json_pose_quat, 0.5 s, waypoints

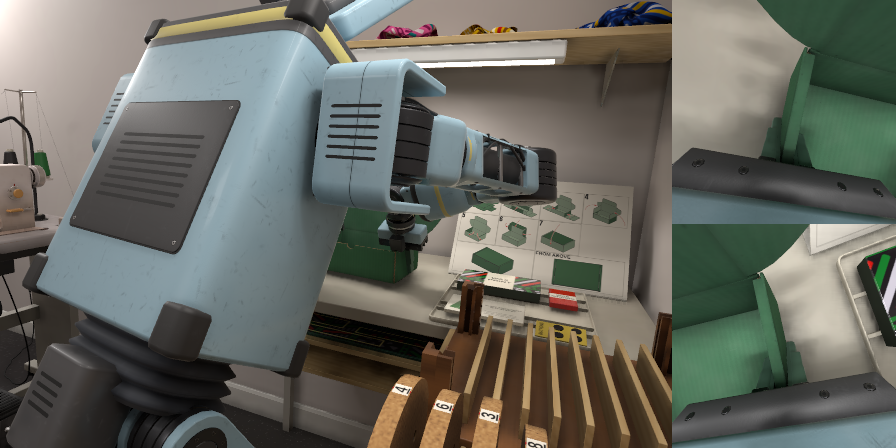R 547 -68 38, 41 2 -91, 6 -100 1, 9. L 531 167 36, 40 3 -91, 6 -100 0, 9. Base. Camera -471 -528 335, 82 55 -17, 56 -83 5
{"right": {"position": [0.547, -0.068, 0.038], "rotation": [0.003, -0.977, -0.030, -0.212], "gripper": 0.009}, "left": {"position": [0.531, 0.167, 0.036], "rotation": [0.008, -0.978, -0.031, -0.207], "gripper": 0.009}, "base": [0.000, 0.000, 0.000]}

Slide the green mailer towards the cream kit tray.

{"right": {"position": [0.543, -0.067, 0.026], "rotation": [0.002, -0.977, -0.026, -0.212]}, "left": {"position": [0.529, 0.167, 0.025], "rotation": [0.009, -0.978, -0.027, -0.206]}, "base": [0.000, -0.001, 0.000]}
